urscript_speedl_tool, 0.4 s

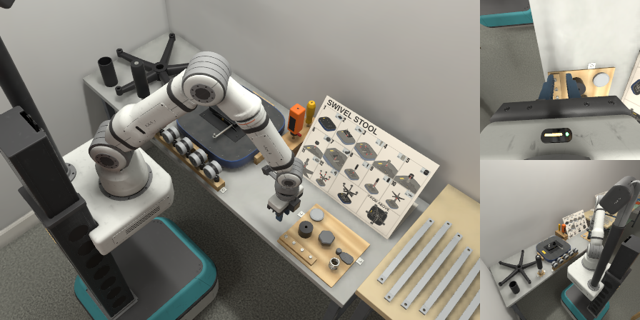R 137 1184 713, -1 100 0, 71 0 71, 24. Base. Camera 1965, 0 79 62, 100 0 0

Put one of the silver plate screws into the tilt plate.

speedl(in_tool([-0.059, -0.026, 0.074, 0.00, 0.00, 0.00]), a=5)
rq_move(200)
set_base([0.000, 0.000, 0.000])
